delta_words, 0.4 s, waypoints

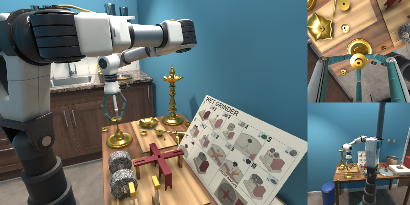R -215 374 788, 0 100 0, -65 0 -76, 50, tips 0 -31 199, 26 16 199, -27 16 200. Base. Camera 509, -2 35 94, 100 5 0

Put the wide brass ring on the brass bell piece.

R down 2 near 2 tipaway 0 close 15t500522494i475483491m526483490 B500500500
